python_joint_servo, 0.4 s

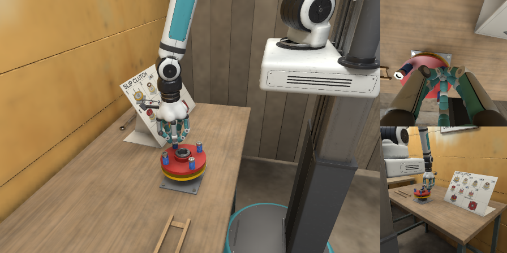R joints -30 41 120 0 18 168, 431 214 126, 0 0 -100, -74 -67 0, 14, tips 0 -16 147, 13 -5 147, 9 10 147, -9 13 147, -17 -5 146. Torso joints 893. Base. Camera 146 864 591, 28 -81 -51, -95 -30 -4
arm.servo_j([-0.522, 0.719, 2.103, -0.002, 0.316, 2.925])
arm.gripper.move(0.014)
arm.move_thumb(0.000, -0.016, 0.147)
arm.move_index(0.013, -0.005, 0.147)
arm.move_middle(0.009, 0.010, 0.147)
arm.move_ring(-0.009, 0.013, 0.147)
arm.move_little(-0.017, -0.005, 0.146)
torso.move(0.893)
base.move(0.000, 0.000, 0.000)

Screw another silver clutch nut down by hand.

arm.servo_j([-0.523, 0.719, 2.104, 0.000, 0.317, 2.920])
arm.gripper.move(0.024)
arm.move_thumb(0.000, -0.021, 0.148)
arm.move_index(0.018, -0.007, 0.147)
arm.move_middle(0.013, 0.014, 0.147)
arm.move_ring(-0.011, 0.016, 0.147)
arm.move_little(-0.021, -0.006, 0.147)
